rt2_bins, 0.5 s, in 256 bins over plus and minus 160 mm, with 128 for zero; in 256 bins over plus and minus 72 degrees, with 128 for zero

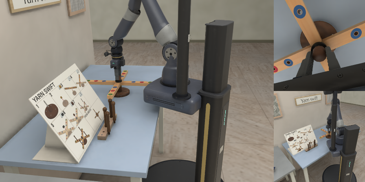R 438 35 110, 0 0 -100, 32 -95 0, 31. Base. Camera -588 1196 670, 56 -73 -39, -80 -59 -4

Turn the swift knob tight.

0 128 128 128 128 128 146 159 128 128 128
